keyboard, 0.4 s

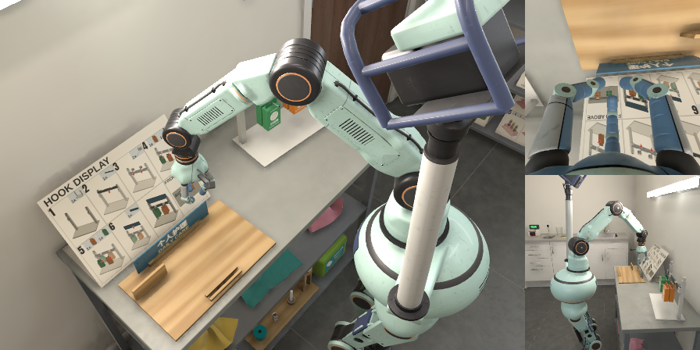R -223 1098 864, -1 100 2, -98 -1 -22, 26, tips 0 -21 147, 18 10 147, -18 10 147. Base. Camera 1264, -2 77 64, 100 3 0

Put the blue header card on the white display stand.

> a58 f40 s52 k1 q4 l1
